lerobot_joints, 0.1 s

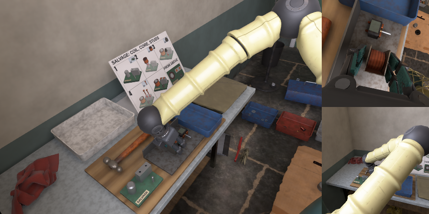R joints 119 7 59 108 99 82 -27, 644 63 57, 22 -40 -89, -88 -48 0, 56. Torso joints 525. Camera 100 297 718, 74 -26 -62, -39 -92 -8
{"j1.pos": 118.9, "j2.pos": 7.1, "j3.pos": 58.6, "j4.pos": 108.3, "j5.pos": 98.8, "j6.pos": 81.5, "j7.pos": -27.1, "grip.pos": 50, "t1.pos": 524.9}

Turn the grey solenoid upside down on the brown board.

{"j1.pos": 120.9, "j2.pos": -0.7, "j3.pos": 54.9, "j4.pos": 107.1, "j5.pos": 97.1, "j6.pos": 88.0, "j7.pos": -23.0, "grip.pos": 50, "t1.pos": 524.9}
